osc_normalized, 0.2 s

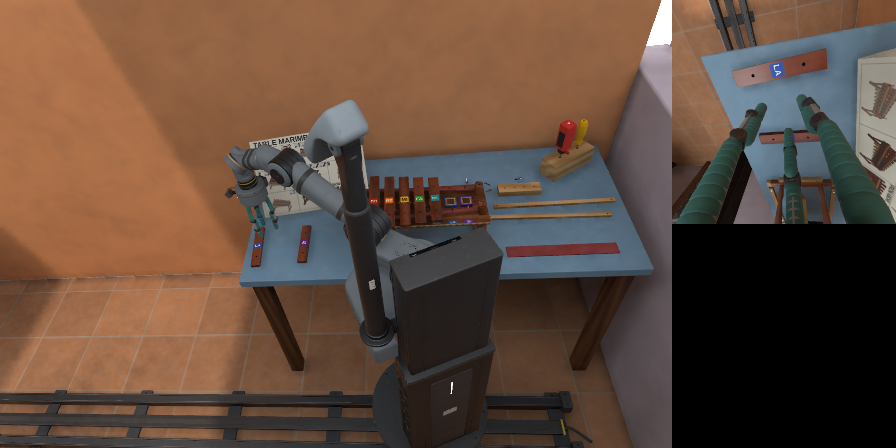R 569 358 99, -10 -2 -99, 97 20 -11, 55. Base. Camera -670 317 1329, 68 -11 -73, -32 -94 -15

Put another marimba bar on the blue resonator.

[0.047, 0.234, -0.163, 0.015, -0.083, -0.005, 0.15, 0.000, 0.000, 0.000]
